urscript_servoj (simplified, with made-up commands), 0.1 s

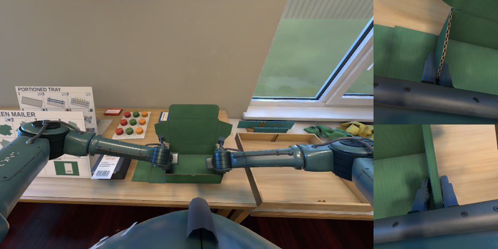R joints 72 29 -109 104 34 -72 85, 471 -112 24, 51 -9 -86, 10 -98 16, 20. L joints 73 33 -111 105 33 -66 98, 474 122 20, 51 3 -86, 6 -100 0, 3. Torso joints 440. Base. Camera 108 6 576, 75 6 -66, 8 -100 0
right: servoj([1.2526, 0.5063, -1.9080, 1.8140, 0.5848, -1.2633, 1.4892])
right: rq_move(208)
left: servoj([1.2701, 0.5681, -1.9386, 1.8290, 0.5730, -1.1483, 1.7031])
left: rq_move(249)
set_torso([0.440])
set_base([0.000, 0.000, 0.0000])

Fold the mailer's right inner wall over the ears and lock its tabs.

right: servoj([1.2307, 0.4840, -1.9234, 1.7836, 0.5494, -1.2676, 1.5146])
right: rq_move(210)
left: servoj([1.2682, 0.5669, -1.9386, 1.8191, 0.5820, -1.1331, 1.6940])
left: rq_move(246)
set_torso([0.438])
set_base([0.000, 0.000, 0.0002])
